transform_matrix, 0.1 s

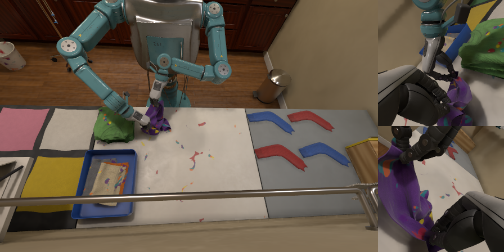R 547 -105 77, 0 0 -100, 36 93 0, 0, tips 15 38 125, 21 51 125, 5 49 126. L 439 -44 142, 4 -1 -100, -96 29 -4, 0, tips 16 -46 122, 23 -55 125, 4 -51 124. Base. Camera 957 47 905, -45 9 -89, 3 100 9
right matrix: -0.934 0.358 -0.004 0.547 0.358 0.934 0.001 -0.105 0.004 -0.001 -1.000 0.077; gripper: 0.000; thumb: 0.015 0.038 0.125; index: 0.021 0.051 0.125; middle: 0.005 0.049 0.126
left matrix: -0.293 -0.955 0.035 0.439 -0.956 0.293 -0.009 -0.044 -0.001 -0.036 -0.999 0.142; gripper: 0.000; thumb: 0.016 -0.046 0.122; index: 0.023 -0.055 0.125; middle: 0.004 -0.051 0.124
base: 0.000 0.000 0.000

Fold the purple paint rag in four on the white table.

right matrix: -0.901 0.432 -0.035 0.547 0.432 0.902 0.017 -0.099 0.039 0.000 -0.999 0.097; thumb: 0.019 0.075 0.106; index: 0.019 0.028 0.113; middle: 0.005 0.036 0.118
left matrix: -0.368 -0.930 0.026 0.438 -0.930 0.368 -0.008 -0.026 -0.002 -0.027 -1.000 0.157; thumb: 0.019 -0.070 0.108; index: 0.019 -0.033 0.115; middle: 0.005 -0.043 0.119
